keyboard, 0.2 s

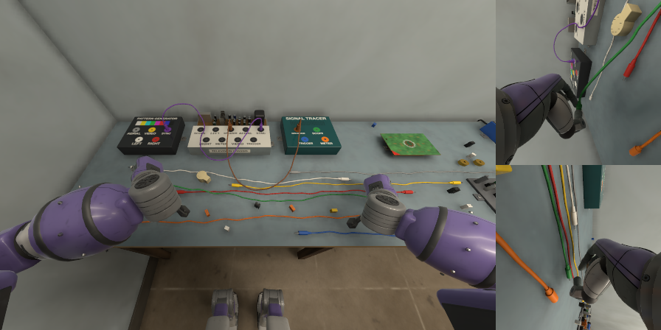R 446 498 229, 79 61 0, 0 0 100, 7, tips 18 31 107, 18 63 108, 7 43 74, -10 40 66. L -313 416 231, -79 62 -1, 1 0 -100, 1, tips 18 -35 106, 18 -57 108, 7 -45 64, -10 -43 56. Base. Head 0 55. Camera 1325, 0 82 57, 100 0 0

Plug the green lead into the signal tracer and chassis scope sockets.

R> f10 e3 j3 L> x1
